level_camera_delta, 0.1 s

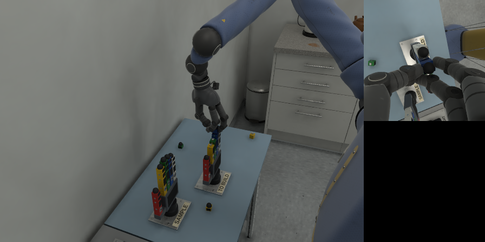R 87 673 964, 21 98 -6, 71 -19 -67, 0, tips 0 -12 173, 15 23 179, -15 -9 169. Base. Camera 941, -2 55 83, 100 4 0

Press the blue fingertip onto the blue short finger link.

R500505499500500500500t500527484i500464483m500492495 B500500500
